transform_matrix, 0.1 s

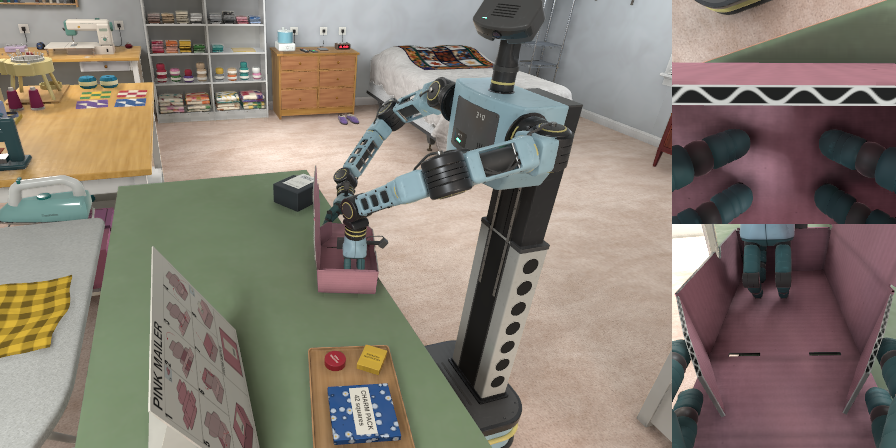R 407 -162 899, 29 89 -34, 95 -31 0, 112, tips 19 -65 131, 19 65 131, -19 65 131, -19 -65 131. L 451 31 857, 0 0 -100, 31 95 0, 36, tips 19 26 111, 19 -26 111, -19 -26 111, -19 26 111. Base. Camera 874 1073 1655, -29 -82 -49, -95 31 4
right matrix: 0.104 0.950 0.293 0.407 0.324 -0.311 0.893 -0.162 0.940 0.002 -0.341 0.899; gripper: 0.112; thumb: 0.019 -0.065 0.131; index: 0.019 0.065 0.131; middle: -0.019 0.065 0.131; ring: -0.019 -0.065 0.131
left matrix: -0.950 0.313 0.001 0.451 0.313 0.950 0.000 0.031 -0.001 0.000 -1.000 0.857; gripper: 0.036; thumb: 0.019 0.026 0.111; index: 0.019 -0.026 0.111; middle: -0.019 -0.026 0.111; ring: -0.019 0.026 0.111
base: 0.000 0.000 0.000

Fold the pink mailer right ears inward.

right matrix: 0.106 0.951 0.291 0.412 0.326 -0.310 0.893 -0.154 0.939 0.000 -0.343 0.899; thumb: 0.019 -0.064 0.131; index: 0.019 0.066 0.131; middle: -0.019 0.053 0.131; ring: -0.019 -0.053 0.131
left matrix: -0.950 0.314 -0.001 0.451 0.314 0.950 -0.001 0.032 0.000 -0.001 -1.000 0.848; gripper: 0.043; thumb: 0.019 0.030 0.113; index: 0.019 -0.033 0.114; middle: -0.019 -0.032 0.114; ring: -0.019 0.030 0.113
